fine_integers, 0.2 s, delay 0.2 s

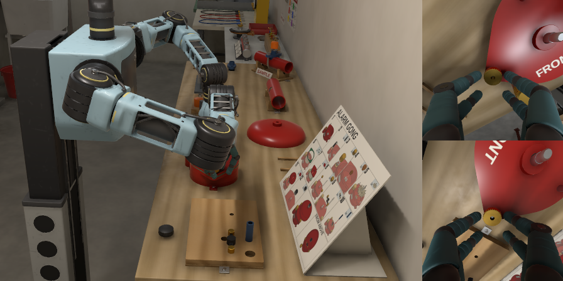R 358 32 76, 0 0 -100, 82 58 0, 34, tips 18 -25 131, 19 25 131, -19 25 131, -19 -25 131. L 334 242 78, 0 0 -100, -61 -79 0, 34, tips 19 25 131, 19 -25 131, -19 -25 131, -19 25 131. Base. Camera 340 -1209 733, 0 91 -41, 100 2 4
35839,3241,7647,14406,27880,-16,3411,1845,-2526,13090,1857,2505,13118,-1857,2516,13120,-1857,-2499,13099,33373,24164,7785,-29697,10184,35,3439,1864,2549,13078,1857,-2510,13108,-1857,-2543,13067,-1857,2500,13076,0,0,0

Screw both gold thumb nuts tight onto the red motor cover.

36600,5079,7686,-3097,31249,-25,3393,1845,-2534,13087,1857,2472,13111,-1857,2472,13114,-1857,-2470,13096,33151,22211,7772,-30592,-7005,-28,3390,1863,2529,13075,1857,-2473,13101,-1857,-2477,12987,-1857,2543,12998,-4,0,-2
